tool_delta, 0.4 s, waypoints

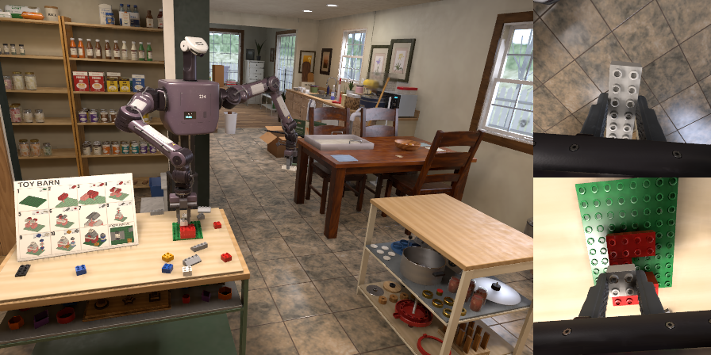R -323 707 1391, 0 100 0, 97 0 26, 30. L 188 708 2249, 0 100 0, 39 0 92, 30. Base. Camera 789, 2 33 94, 100 -5 0

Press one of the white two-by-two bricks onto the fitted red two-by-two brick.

R500499508500500500470 L501500499500500500470 B500500500
